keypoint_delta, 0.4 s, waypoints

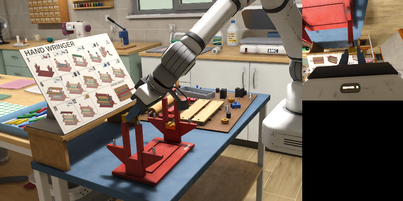R -71 319 880, -58 74 34, -50 0 -86, 25. Base. Camera 528, -2 30 95, 100 6 0

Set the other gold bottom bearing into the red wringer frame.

R502506502487499478512500520 B500500500
